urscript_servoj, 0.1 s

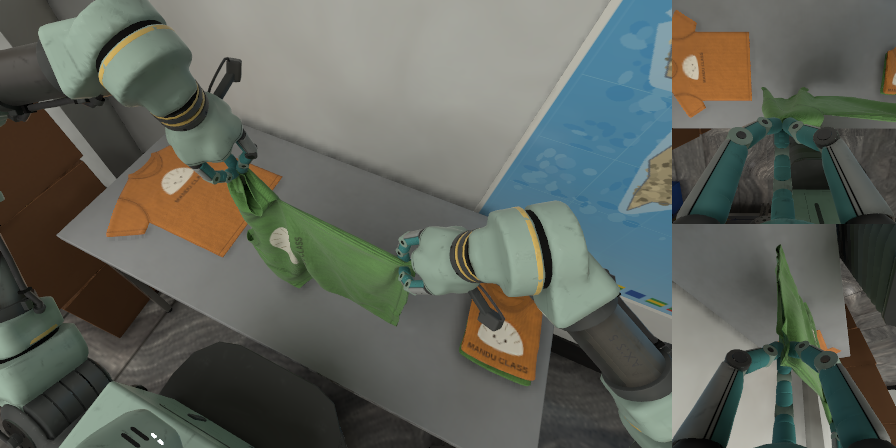R joints 123 47 -81 109 -94 105 95, 426 -143 404, 22 37 -90, -57 80 19, 1, tips 0 -8 147, 7 5 148, -8 5 147. L joints 150 33 -106 97 -93 115 -37, 424 159 477, 31 0 -95, 48 -86 16, 0, tips 0 7 148, 7 -6 148, -5 -6 148. Torso joints 260. Base. Camera 160 -128 888, 49 21 -85, 43 -90 3
servoj([2.1507, 0.8120, -1.4081, 1.9054, -1.6352, 1.8297, 1.6497]) # right
rq_move(253) # right
set_thumb([0.000, -0.008, 0.147]) # right
set_index([0.007, 0.005, 0.148]) # right
set_middle([-0.008, 0.005, 0.147]) # right
servoj([2.6154, 0.5693, -1.8431, 1.6992, -1.6287, 2.0129, -0.6443]) # left
rq_move(254) # left
set_thumb([0.000, 0.007, 0.148]) # left
set_index([0.007, -0.006, 0.148]) # left
set_middle([-0.005, -0.006, 0.148]) # left
set_torso([0.260])
set_base([0.000, 0.000, 0.0000])

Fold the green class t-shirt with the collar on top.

servoj([2.2156, 0.8057, -1.3869, 1.9221, -1.5900, 1.8623, 1.6871]) # right
rq_move(201) # right
set_thumb([0.000, 0.017, 0.131]) # right
set_index([-0.024, -0.014, 0.121]) # right
set_middle([0.021, -0.012, 0.122]) # right
servoj([2.6853, 0.5801, -1.8355, 1.6974, -1.6105, 2.0734, -0.6762]) # left
rq_move(192) # left
set_thumb([0.000, -0.021, 0.130]) # left
set_index([-0.023, 0.013, 0.122]) # left
set_middle([0.026, 0.015, 0.121]) # left
set_base([0.000, 0.000, -0.0002])
